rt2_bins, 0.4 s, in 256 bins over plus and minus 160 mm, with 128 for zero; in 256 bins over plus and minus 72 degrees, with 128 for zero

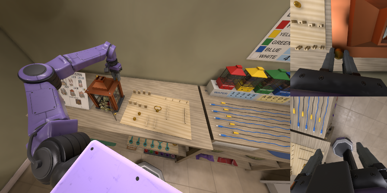R 462 -479 400, 0 0 -100, -71 -71 0, 94. L 537 473 226, 0 0 -100, -10 99 0, 25. Base. Head 26 50. Camera 119 34 693, 58 28 -77, 44 -90 0

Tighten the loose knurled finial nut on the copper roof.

0 128 128 128 128 128 128 0 128 128 128 128 128 43 255 128 128 128 128 128
